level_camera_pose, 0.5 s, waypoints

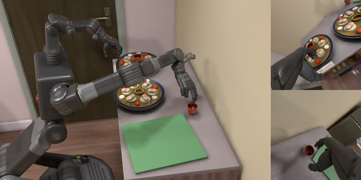R 219 965 1273, -1 100 0, 50 0 -87, 65, tips 15 8 125, 24 87 126, 6 88 125, -10 40 65, -22 39 59. L -189 945 1715, 0 100 0, -100 0 -5, 62, tips 15 -8 124, 24 -85 126, 6 -86 126, -10 -40 66, -22 -39 60. Base. Camera 1063, -3 58 81, 100 5 0
R555741568499600500550500413065t500500500i500500500m500500500r500500500l500500500 L453736679500600500400500495062t500500500i500500500m500500500r500500500l500500500 B500500500

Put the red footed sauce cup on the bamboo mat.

R560746564500600500557500418067t500498500i500501500 Lt500501500
